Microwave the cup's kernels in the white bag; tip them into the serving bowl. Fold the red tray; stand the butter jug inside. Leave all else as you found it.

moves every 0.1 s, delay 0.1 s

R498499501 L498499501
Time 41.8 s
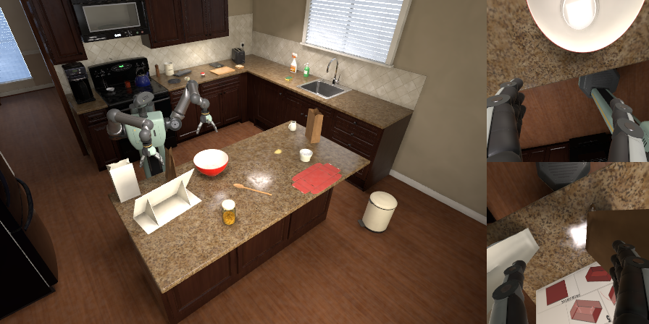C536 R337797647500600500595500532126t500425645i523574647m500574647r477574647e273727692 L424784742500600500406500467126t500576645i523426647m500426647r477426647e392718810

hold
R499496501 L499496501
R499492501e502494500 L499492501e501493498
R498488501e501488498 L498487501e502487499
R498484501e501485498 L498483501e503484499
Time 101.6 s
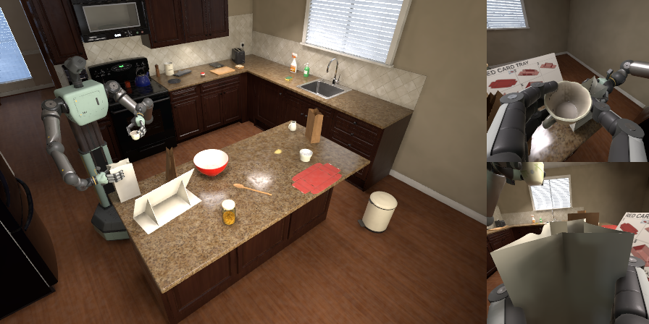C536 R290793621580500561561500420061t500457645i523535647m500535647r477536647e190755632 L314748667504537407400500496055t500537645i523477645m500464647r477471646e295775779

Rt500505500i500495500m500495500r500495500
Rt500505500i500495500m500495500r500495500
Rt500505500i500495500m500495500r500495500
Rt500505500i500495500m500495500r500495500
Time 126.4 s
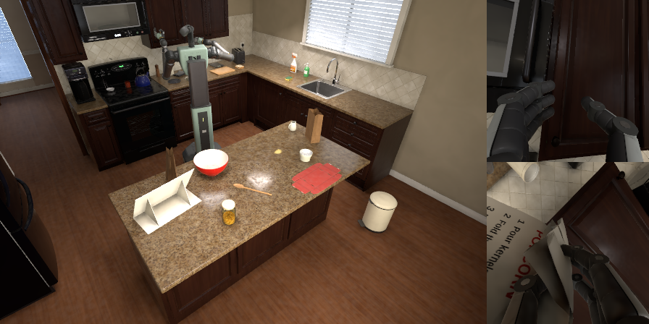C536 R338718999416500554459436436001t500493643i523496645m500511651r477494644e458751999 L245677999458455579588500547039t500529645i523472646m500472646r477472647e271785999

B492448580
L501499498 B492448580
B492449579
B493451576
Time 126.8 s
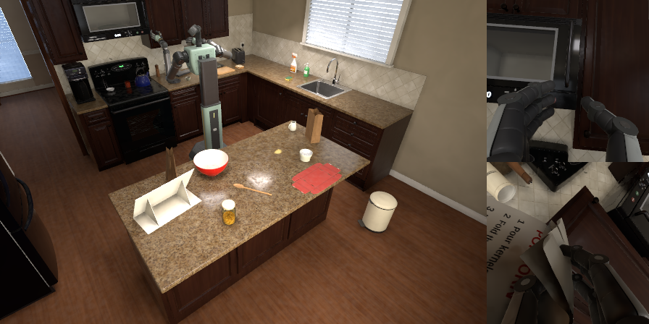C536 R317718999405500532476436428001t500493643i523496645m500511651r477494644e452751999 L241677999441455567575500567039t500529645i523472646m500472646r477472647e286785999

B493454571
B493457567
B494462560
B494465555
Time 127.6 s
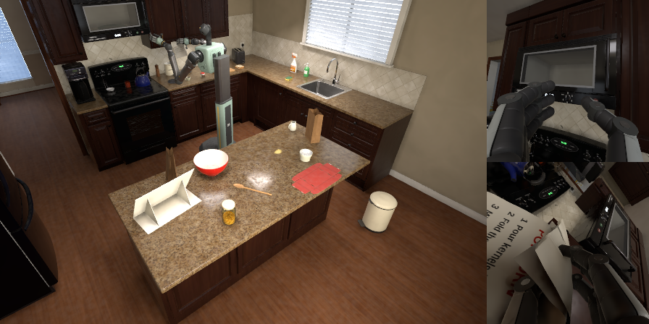C536 R291718999400500498501435424001t500493642i523495644m500511651r477494644e432751999 L247677999422455543548500588039t500529645i523472646m500472646r477472647e315785999

hold
hold
hold
hold
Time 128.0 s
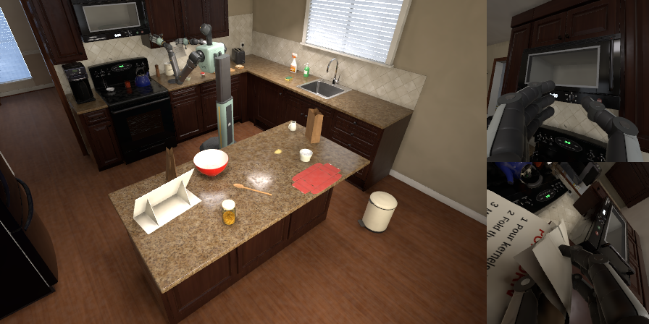C536 R288718999400500496503435424001t500493643i523495644m500512651r477494644e429751999 L247677999421455541546500589039t500529645i523472646m500472646r477472647e318785999

hold
hold
hold
hold
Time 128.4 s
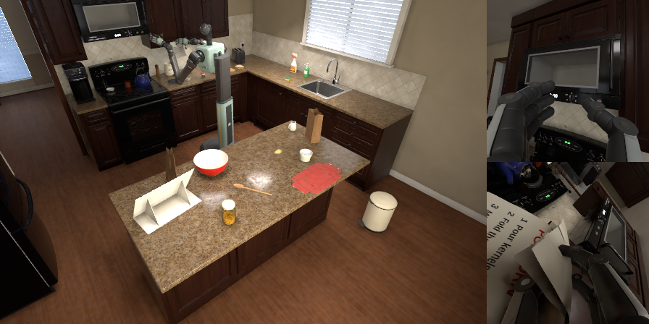C536 R289718999400500496503435424001t500493643i523495644m500512651r477494644e429751999 L247677999421455541546500589039t500529645i523472646m500472646r477472647e318785999

hold
hold
hold
L491493522500505499500
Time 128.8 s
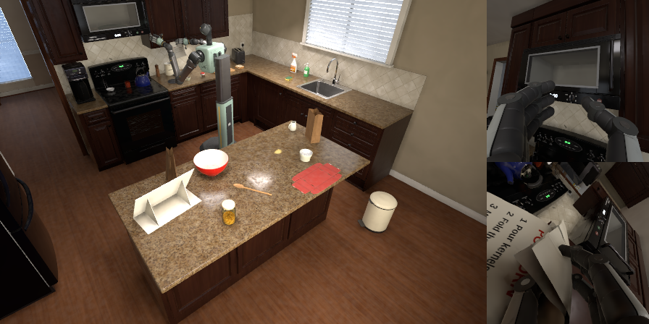C536 R288718999400500496503435424001t500493643i523495644m500512651r477494644e429751999 L247677999421455541546500589039t500529645i523472646m500472646r477472647e318785999

L481487547499510499500
L477485556498511499500
L477485557498512498500
L478484556499512498500
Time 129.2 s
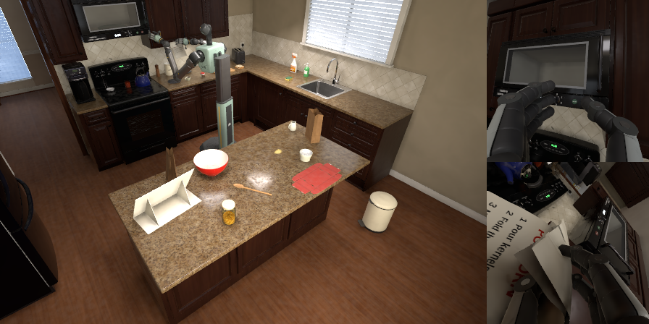C536 R288718999400500496503435424001t500493643i523495644m500512651r477494644e429751999 L239672999426457552557501582039t500529645i523472646m500472646r477472647e312778999

L478484555499512499500e483465524
L479484554499512499500e484463522
L478484554498513499500
L478485555498512498500
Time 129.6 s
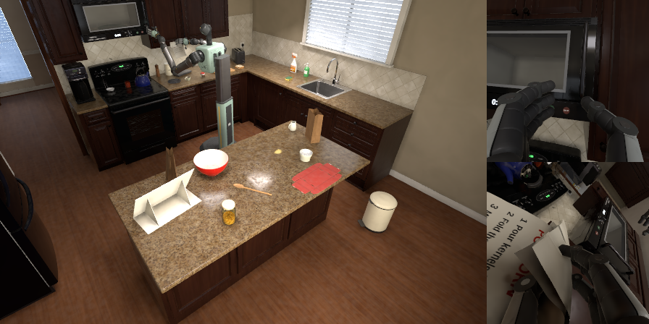C536 R289718999400500496503436424001t500493643i523495644m500512651r477494644e429751999 L229666999435460565571500571039t500529645i523472646m500472646r477472647e305763999

L479486551499511498500
L488491531499507499500
L497497508
L501498497500501500500
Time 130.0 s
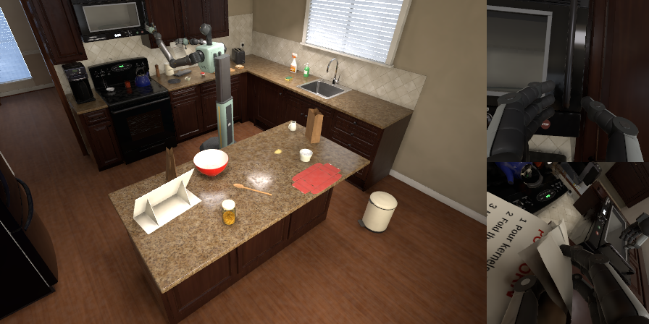C536 R288718999400500496503435424001t500493642i523496645m500512651r477494644e429751999 L222662999443463574579500561039t500529645i523472646m500472646r477472647e302747999

hold
hold
hold
hold
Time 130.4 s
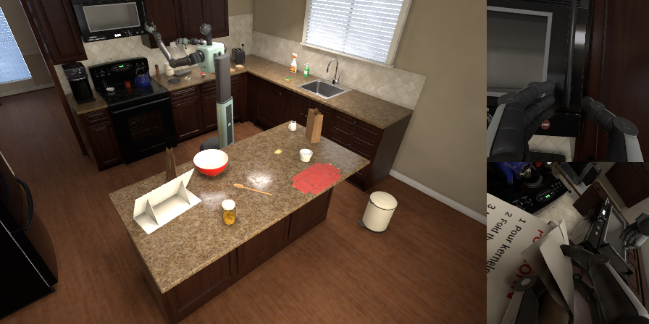C536 R289717999400500496503436424000t500493642i523496645m500512651r477494644e430751999 L222661999444463574580500561039t500529645i523472646m500472646r477472647e301746999

hold
L501499499
hold
hold
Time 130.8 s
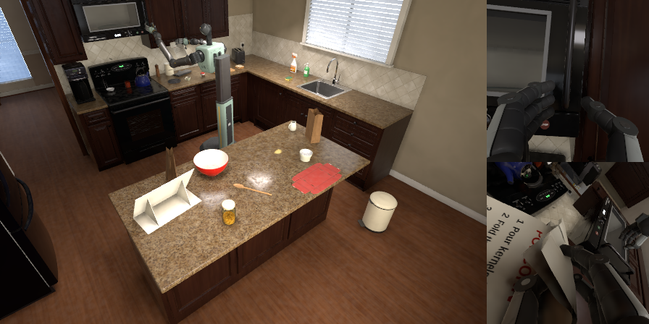C536 R288718999400500496503435424000t500494642i523496645m500511651r477494644e430751999 L222662999444463574580500561039t500529645i523472646m500472646r477472647e302746999

hold
hold
L491493509
L482486520
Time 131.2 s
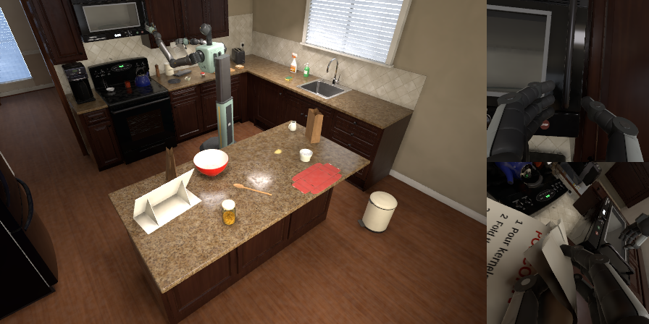C536 R289718999400500496503435424000t500494642i523496645m500511651r477494644e430751999 L222662999444463574580500561039t500529645i523472646m500472646r477472647e302746999

L480483525
L481486524
L489490514
hold
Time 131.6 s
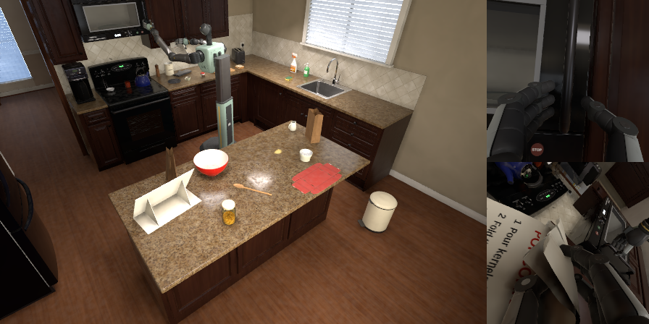C536 R288718999400500496503435424000t500494642i523496645m500511651r477494644e430751999 L213655999444462574580500560039t500529645i523472646m500472646r477472647e301730999

hold
hold
hold
hold
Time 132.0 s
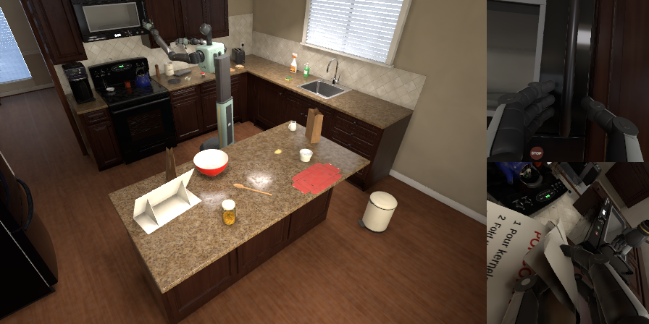C536 R289718999400500496503436424000t500494642i523496645m500512651r477494644e430751999 L213655999444462574580500561039t500529645i523472646m500472646r477472647e301727999

hold
L502499497
hold
hold
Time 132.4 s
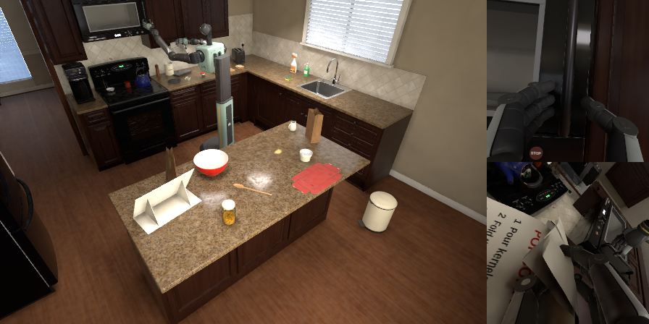C536 R289718999400500496503435424000t500494642i523496645m500512651r477494644e430751999 L213655999444463574580500561039t500529645i523472646m500472646r477472647e301727999

hold
hold
Lt500498500i500502500m500502500r500502500
Lt500495500i500505500m500505500r500505500
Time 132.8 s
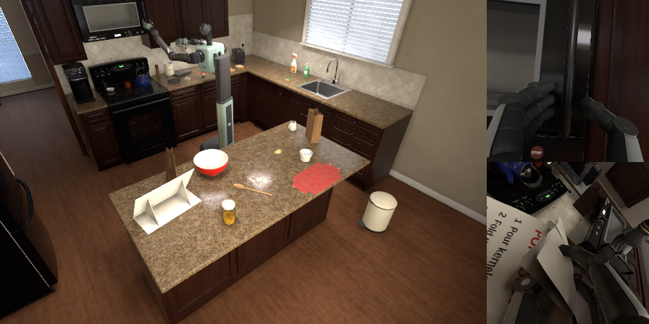C536 R289718999400500496503435424000t500494642i523495645m500512651r477494644e430751999 L213655999444463574580500561039t500529645i523472646m500472646r477472647e301728999

hold
Lt500496500i500505500m500505500r500505500
Lt500496500i500505500m500504500r500505500
Lt500496500i500505500m500504500r500505500
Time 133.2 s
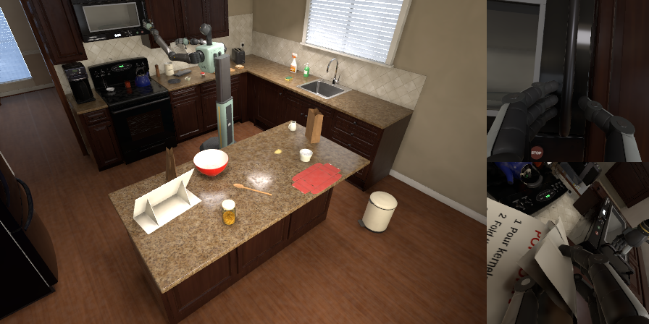C536 R289718999400500496503435424000t500494642i523495645m500512651r477494644e430751999 L213655999444463574580500561029t500525645i523478646m500478646r477478647e301728999

L501499497t500496500i500505500m500504500r500505500
Lt500496500i500505500m500504500r500505500
Lt500496500i500505500m500504500r500505500
Lt500496500i500505500m500504500r500502500
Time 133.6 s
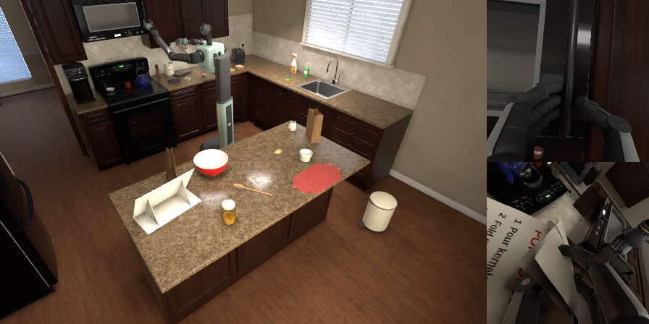C536 R289718999400500496503435424000t500494642i523495644m500512651r477494644e430751999 L213655999444463574580500561022t500521645i523483646m500482646r477482647e301728999

Lt500496500i500505500m500504500r500499500
Lt500496500i500505500m500505500
Lt500496500i500505500m500499500r500499500
Lt500496500i500505500m500499500
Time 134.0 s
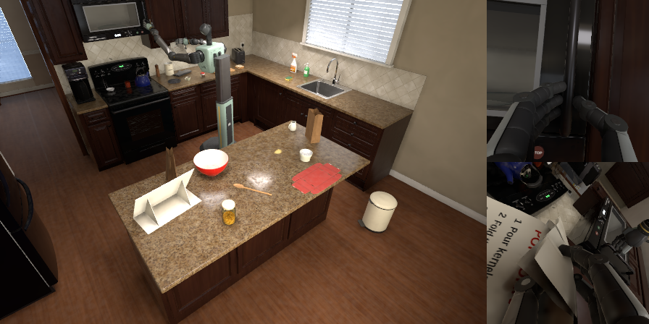C536 R288718999400500496503435424000t500495642i523495644m500512651r477494644e430751999 L213655999444463574580500561014t500516645i523489647m500485647r477483647e301728999

Lt500501500i500505500
Lt500493497i500504498m500506498r500505498
Lt500487494i500507496m500509497r500508497
Lt500490496i500506497m500507498r500506498
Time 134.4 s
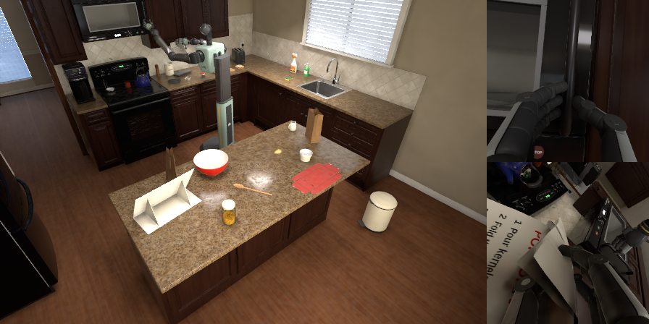C536 R288718999400500496503435424000t500495642i523495644m500512651r477494644e430751999 L213655999444462574580500561012t500515644i523490647m500485646r477484646e301728999

Lt500490496i500507497
Lt500489496m500507498r500506499
Li500508497r500506498
Lt500488495m500508498r500507498
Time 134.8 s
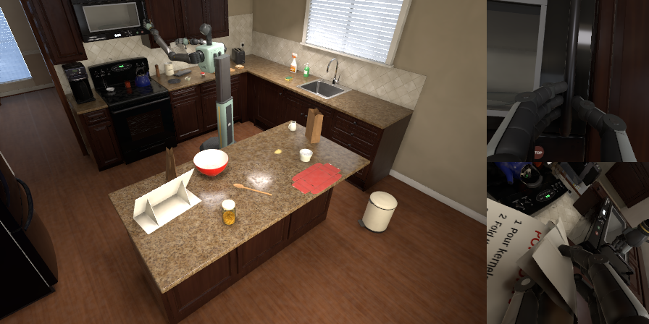C536 R288718999400500496503435424000t500494642i523495644m500512651r477494644e430751999 L213655999444462574580500561011t500514644i523490647m500486646r477485646e301728999

hold
L502499498t500486494i500509496m500509497
L505499495500501500500r500508497
L508499491500502501500t500485493i500510496m500510496
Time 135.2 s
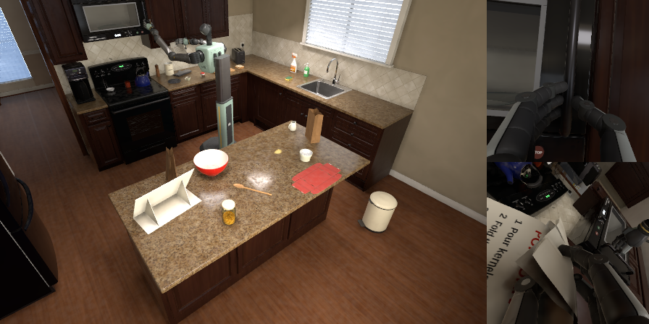C536 R288718999400500496503435424000t500494642i523495644m500512651r477494644e430751999 L213655999444462574580500561010t500514644i523491647m500486647r477485646e301728999

L512499484500504501500t500487494m500510496r500511496
L516499477499505500500t500491496e494516485
L519498469500506500500t500496499m500505499r500505499
L519498463500508500500t500495498i500501500m500506498r500502500
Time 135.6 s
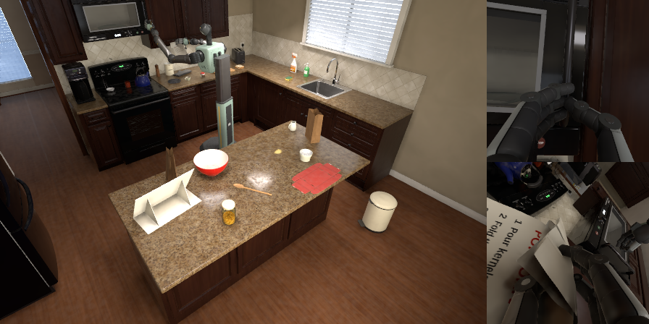C536 R289718999400500496503435424000t500494642i523495644m500512651r477494644e430751999 L218655999448463577583501556000t500503640i523500643m500490645r477494643e299734999

L512499472500506500500t500508505i500494504m500499501r500495503
Lt500504505i500496504m500502501r500498503
Lt500503504m500503501r500500503
Lt500499502m500504501r500503501
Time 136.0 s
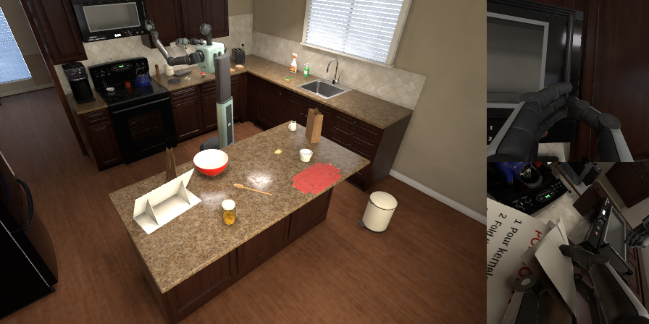C536 R288718999400500496503436424000t500494642i523496645m500512651r477494644e430751999 L223655999453463580586501550000t500507644i523496646m500490647r477491646e297740999

Lm500505500r500505500
Lt500490496i500505498m500506498r500505498
Lt500483491i500508496m500510495r500508496
Lt500489495i500504498m500507497r500504498
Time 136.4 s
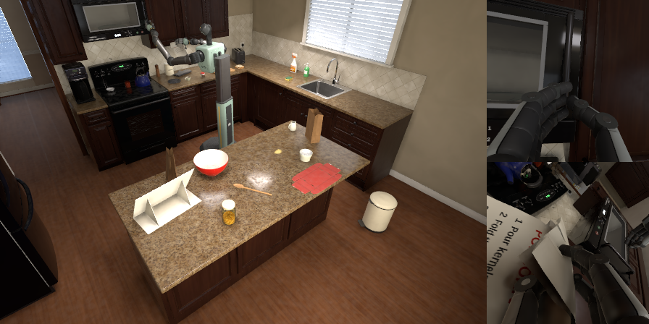C536 R289718999400500496503435424000t500494642i523496645m500512651r477494644e430751999 L223655999454463580586501550000t500505645i523499646m500492648r477496646e297740999

Lt500499498i500495501m500501498r500496501
Lt500517501i500479503m500489499r500482503
Lt500528501i500475502m500486499r500473502
Lt500526501m500482500r500479501
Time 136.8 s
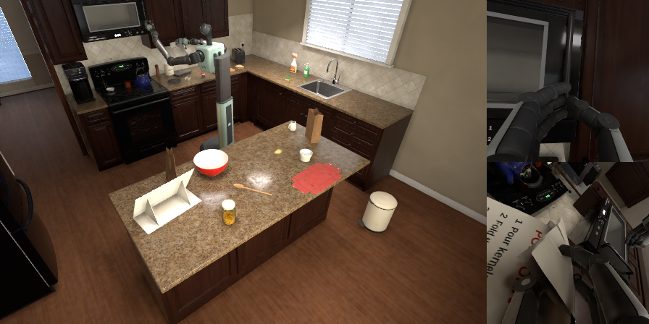C536 R288718999400500496503435424000t500494642i523496645m500512651r477494644e430751999 L222655999454463580586501550006t500510644i523490646m500486647r477489646e297740999

Lt500519500i500483500m500485500r500484500
Lt500509500m500491500
hold
hold
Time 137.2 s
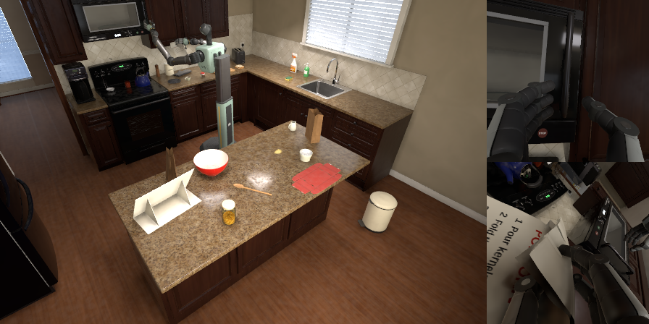C536 R289718999400500496503435424000t500494642i523496645m500511651r477494644e430751999 L222655999454463580586501550044t500532645i523471647m500469647r477470647e297740999

Lt500501500
hold
hold
hold
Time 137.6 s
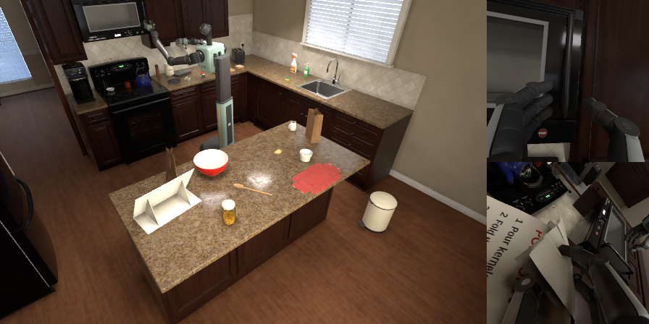C536 R288718999400500496503435424000t500494642i523496645m500511651r477494644e430751999 L222655999454463580586501550046t500532645i523469647m500469647r477469647e297740999

hold
hold
hold
L513508477
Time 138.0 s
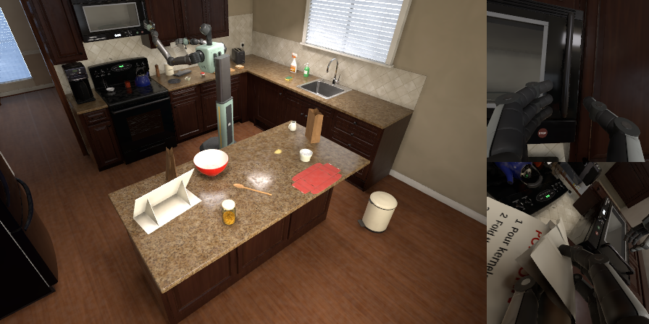C536 R288718999400500496503435424000t500494642i523496645m500511651r477494644e430751999 L222655999454463580586501550046t500533645i523469647m500469647r477469647e297740999

L523518457
L523523448
L519523446500500500500
L514524447499500499500
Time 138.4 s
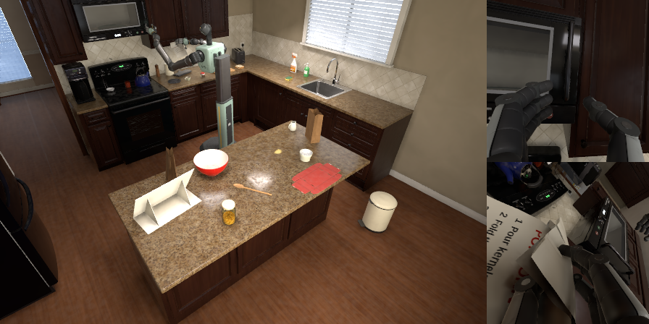C536 R289718999400500496503435424000t500494642i523496645m500511651r477494644e430751999 L231663999453463580586501551046t500533645i523469647m500469647r477469647e299753999

L511526447498499499500
L509526447e504525465
L509525448499500499500
L510525447499500499500
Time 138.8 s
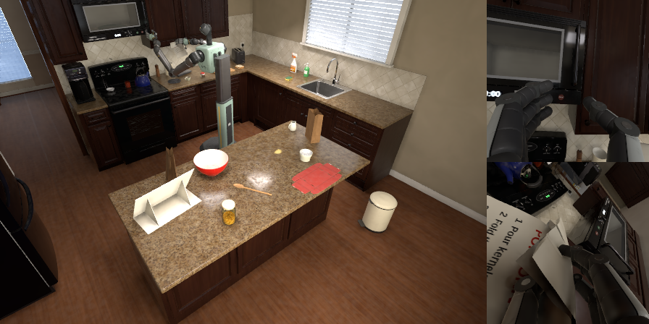C536 R288718999400500496503435424000t500494642i523496645m500511651r477494644e430751999 L235674999452465580586501552046t500533645i523469647m500469647r477469647e301766999

L511526446498500499500
L510526447498500499500
L510526446498500499500
L510526447
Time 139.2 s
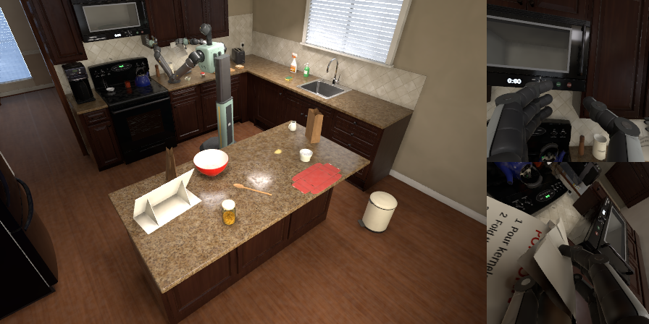C536 R288718999400500496503436424000t500494642i523496645m500511651r477494644e430751999 L239686999450468581585500552046t500533645i523469647m500469647r477469647e305775999

L510525448499500499500
L510526447498499499500
L510526447498499499500
L510525448e520512473
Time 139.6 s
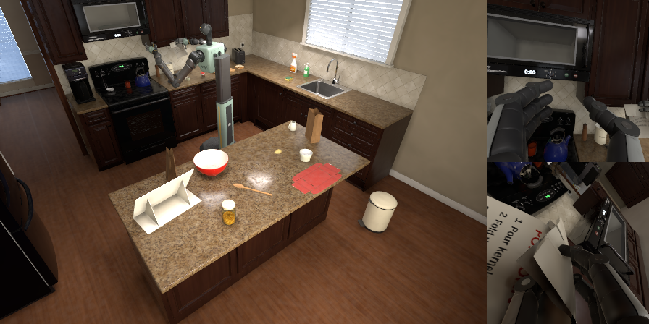C536 R288718999400500496503436424000t500494642i523496645m500511651r477494644e429751999 L243698999449471581585500553046t500533645i523469647m500469647r477469647e313783999

L510525448499500499500e524511467
L510526448498500499500e528508461
L510524451498500499500e529505462
L507514470e519503477
